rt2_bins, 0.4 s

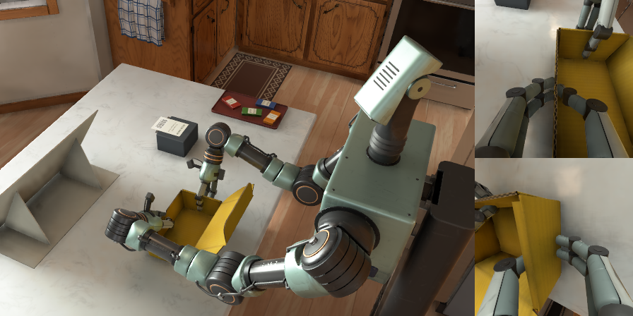R 524 -107 951, -1 48 -88, 0 -88 -48, 10, tips 0 -16 144, 12 11 144, -12 11 144. L 593 7 967, -4 -75 -66, -100 -2 8, 0, tips 0 10 144, 12 -4 145, -12 -4 146. Base. Camera 58 787 2073, 27 -69 -67, -91 -41 4

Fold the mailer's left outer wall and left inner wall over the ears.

0 127 133 125 100 128 130 231 128 116 133 128 137 131 128 136 131 128 128 128 128 128 128 255 128 128 128 128 128 128 128 128 128 128 128 128
